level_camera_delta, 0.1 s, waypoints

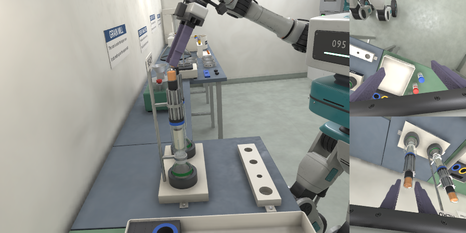R -23 152 781, -48 87 -11, 22 0 -97, 38. L 323 179 322, 0 100 0, 48 0 -88, 128. Base. Camera 1289, -4 39 92, 99 10 0

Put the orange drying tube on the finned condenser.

R510495505500499500500 L499500500500501500500 B500500500
